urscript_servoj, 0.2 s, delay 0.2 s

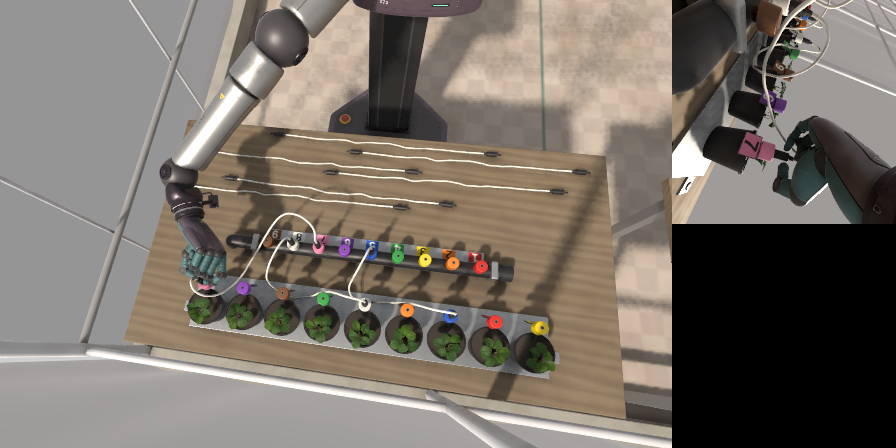R joints 37 103 -21 15 -65 -67 -7, 781 -348 126, 94 -18 -29, 24 96 16, 9, tips 16 30 105, 18 64 107, 7 44 65, -10 42 58, -22 41 52. Torso joints 799. Base. Camera 867 10 909, -30 -11 -95, -14 99 -7
servoj([0.6492, 1.7903, -0.3680, 0.2542, -1.1288, -1.1771, -0.1250])
rq_move(231)
set_thumb([0.016, 0.030, 0.105])
set_index([0.018, 0.064, 0.107])
set_middle([0.007, 0.044, 0.065])
set_ring([-0.010, 0.042, 0.058])
set_little([-0.022, 0.041, 0.052])
set_torso([0.799])
set_base([0.000, 0.000, 0.0000])

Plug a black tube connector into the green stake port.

servoj([0.6074, 1.6179, -0.3447, 0.6075, -1.1001, -1.2531, -0.2620])
rq_move(227)
set_thumb([0.017, 0.029, 0.106])
set_index([0.017, 0.066, 0.107])
set_middle([0.006, 0.044, 0.073])
set_ring([-0.010, 0.040, 0.064])
set_little([-0.022, 0.040, 0.058])
set_base([0.000, 0.000, 0.0001])
